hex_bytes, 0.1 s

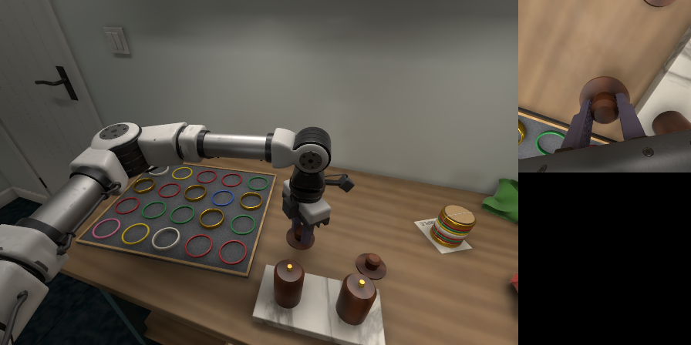R 87 466 386, -1 100 0, 41 1 -91, 31. Base. Camera 538, -1 60 80, 100 2 0

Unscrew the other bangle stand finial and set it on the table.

8057EF8A47FB7FA88ECDA800800800
